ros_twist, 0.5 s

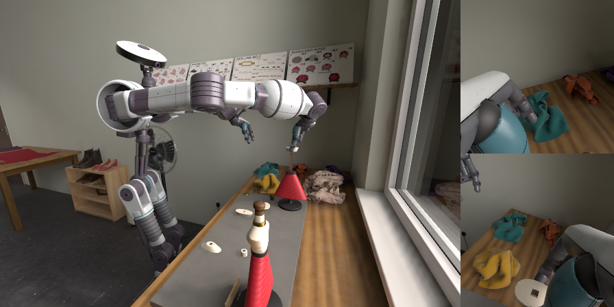R 799 -56 1139, -29 7 -95, 26 97 -1, 22, tips 22 27 153, 23 85 155, 9 55 82. L 572 244 1123, 38 -9 -92, -24 -97 0, 43, tips 22 -14 153, 22 -101 155, 9 -54 93. Base. Camera 639 -1113 1378, -14 96 -25, 99 14 -4

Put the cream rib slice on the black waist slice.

right_twist: {linear: {x: 0.000, y: 0.000, z: -0.054}, angular: {x: 0.00, y: 0.00, z: 0.00}}
right_gripper: {position: 0.007}
right_thumb: {thumb_x: 0.000, thumb_y: 0.000, thumb_z: 0.000}
right_index: {index_x: 0.000, index_y: 0.000, index_z: 0.000}
right_middle: {middle_x: 0.000, middle_y: 0.000, middle_z: 0.000}
left_twist: {linear: {x: 0.000, y: 0.000, z: 0.000}, angular: {x: 0.00, y: 0.00, z: 0.00}}
left_gripper: {position: 0.043}
left_thumb: {thumb_x: 0.000, thumb_y: 0.000, thumb_z: 0.000}
left_index: {index_x: 0.000, index_y: 0.000, index_z: 0.000}
left_middle: {middle_x: 0.000, middle_y: 0.000, middle_z: 0.000}
cmd_vel: {linear: {x: 0.000, y: 0.000}, angular: {z: 0.000}}
